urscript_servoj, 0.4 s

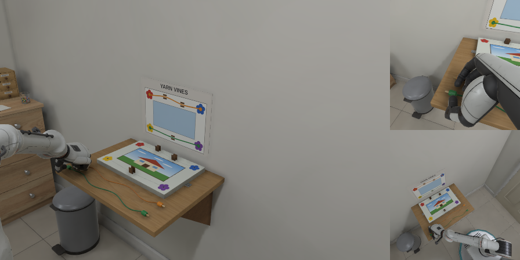R joints -41 -1 118 -26 19 65, 515 420 13, 2 51 -86, 100 -2 1, 14, tips 24 41 155, 25 91 157, 9 62 105, -14 57 94, -30 56 85. Torso joints 237. Base. Camera -66 -666 690, 75 54 -39, 60 -80 4
servoj([-0.7102, -0.0100, 2.0625, -0.4497, 0.3335, 1.1365])
rq_move(229)
set_thumb([0.024, 0.041, 0.155])
set_index([0.025, 0.091, 0.157])
set_middle([0.009, 0.062, 0.105])
set_ring([-0.014, 0.057, 0.094])
set_little([-0.030, 0.056, 0.085])
set_torso([0.237])
set_base([0.000, 0.000, 0.0000])

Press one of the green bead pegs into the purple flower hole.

servoj([-0.7175, 0.0048, 2.0708, -0.5076, 0.3153, 1.2133])
rq_move(228)
set_middle([0.009, 0.061, 0.106])
